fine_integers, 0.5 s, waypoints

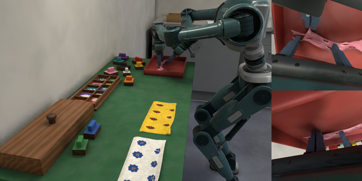R 405 -81 23, 62 -2 -78, 3 100 0, 2. L 454 -57 24, -7 -8 -99, -2 100 -8, 84. Base. Camera 218 1477 490, 23 -89 -40, -97 -25 0
40532,-8076,2277,374,24662,-114,171,45432,-5726,2372,241,-30712,1285,8426,0,0,0

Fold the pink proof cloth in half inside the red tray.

40574,-8095,2224,394,24669,-128,0,45499,-5674,2126,489,-30422,2382,8434,-4,2,0
